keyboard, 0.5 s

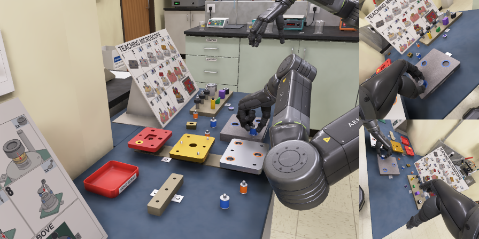R 323 205 1177, 0 100 0, -93 0 -38, 96, tips 15 -12 123, 21 106 124, 4 106 125, -13 107 122, -28 104 102. L 206 390 843, 2 99 12, 79 5 -61, 12, tips 15 -31 124, 24 -57 126, 6 -58 125, -10 -42 57, -22 -41 52. Base. Camera 439, -1 40 92, 100 2 0

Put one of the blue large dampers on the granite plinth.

L> f5 x12
